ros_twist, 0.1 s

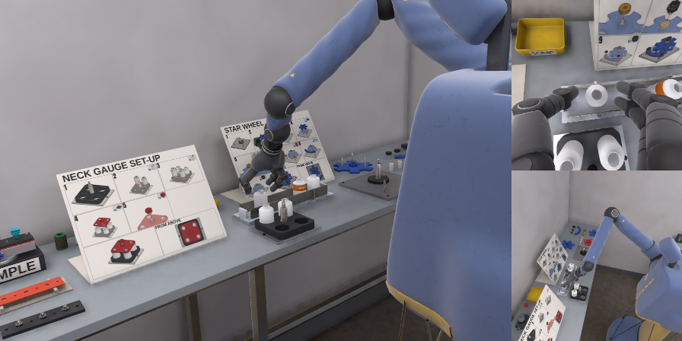R 807 80 101, 57 -8 -82, -8 -100 4, 63, tips 0 -43 176, 15 42 178, -15 43 178. Base. Camera -526 883 629, 82 -49 -29, -52 -85 -6

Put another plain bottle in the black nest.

twist: {linear: {x: 0.001, y: 0.004, z: -0.090}, angular: {x: 0.00, y: 0.00, z: 0.00}}
gripper: {position: 0.055}
thumb: {thumb_x: 0.000, thumb_y: 0.020, thumb_z: 0.000}
index: {index_x: 0.000, index_y: -0.018, index_z: 0.000}
middle: {middle_x: 0.000, middle_y: -0.010, middle_z: 0.000}
cmd_vel: {linear: {x: 0.000, y: 0.000}, angular: {z: 0.00}}
